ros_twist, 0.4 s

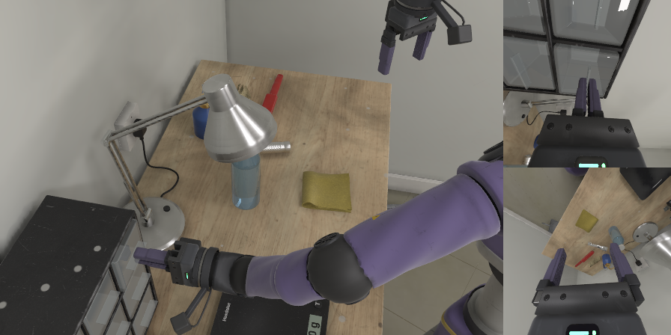R 323 67 1359, 0 0 -100, 0 100 0, 68. L 358 547 1132, 71 70 0, 0 0 100, 3. Camera -136 657 1824, 59 -38 -71, -54 -84 0

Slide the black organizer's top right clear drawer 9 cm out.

right_twist: {linear: {x: -0.001, y: 0.000, z: 0.000}, angular: {x: 0.00, y: 0.00, z: 0.00}}
right_gripper: {position: 0.068}
left_twist: {linear: {x: -0.075, y: -0.075, z: 0.002}, angular: {x: 0.00, y: 0.00, z: 0.00}}
left_gripper: {position: 0.000}
